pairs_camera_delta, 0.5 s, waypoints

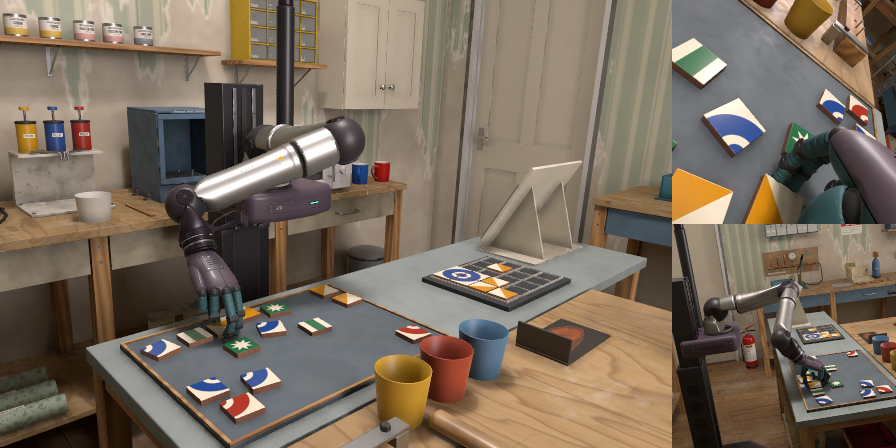R -207 185 996, -2 97 24, 62 20 -76, 43, tips 15 17 124, 24 75 125, 6 75 125, -10 40 63, -21 39 57. Base. Camera 1311, 3 -97 -24

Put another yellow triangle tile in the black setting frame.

position x=+47 y=-39 z=+8 rotation rx=-0.1 ry=-0.1 rz=-0.9 grip=-15 thumb thumb_x=+1 thumb_y=+13 thumb_z=-2 index index_x=-1 index_y=-5 index_z=-1 middle middle_x=+0 middle_y=-6 middle_z=-1 ring ring_x=+0 ring_y=+0 ring_z=-5 little little_x=+0 little_y=+1 little_z=-4 | base forward=+0 left=+1 turn_left=+0.0
